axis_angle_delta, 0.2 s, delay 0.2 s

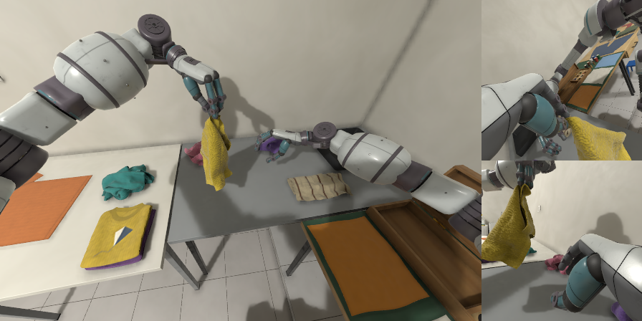R 742 -213 957, -1 64 -77, 67 58 47, 50, tips 21 23 153, 30 93 155, 6 93 155. L 699 -14 1190, -17 -26 -95, 55 78 -31, 0, tips 21 -49 153, 32 -65 156, 7 -55 151. Base. Head -10 42. Camera 212 -15 1416, 73 -13 -67, -17 -98 0

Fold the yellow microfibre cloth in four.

right position: -1.5 3.2 -0.8; rotation: 0.01 0.79 -0.61 14.8; thumb: 0.0 0.0 0.0; index: 0.0 0.0 0.0; middle: 0.0 0.0 0.0
left position: 0.0 0.0 0.0; thumb: 0.5 -3.4 -1.5; index: -0.4 2.7 -1.3; middle: 0.0 0.6 -0.3
base: 0.0 0.0 0.0
head: -0.1 0.0
